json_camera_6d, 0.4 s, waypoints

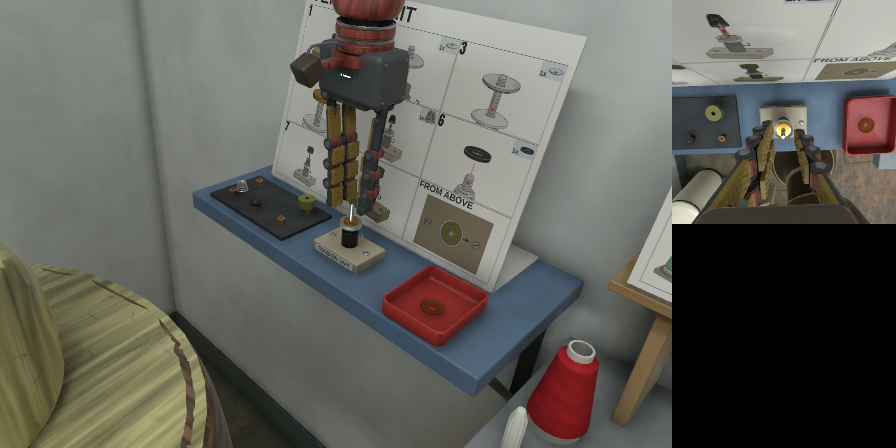R 22 -39 684, -5 85 52, 71 40 -58, 26. Base. Camera 409, 5 -86 -51
{"arm": {"position": [0.022, -0.039, 0.684], "rotation": [0.705, -0.340, 0.622, 0.708, 0.397, -0.585], "gripper": 0.026}, "base": [0.000, 0.000, 0.000]}

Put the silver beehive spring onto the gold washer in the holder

{"arm": {"position": [-0.005, -0.081, 0.691], "rotation": [0.705, -0.337, 0.624, 0.708, 0.398, -0.584], "gripper": 0.026}, "base": [0.000, 0.000, 0.000]}
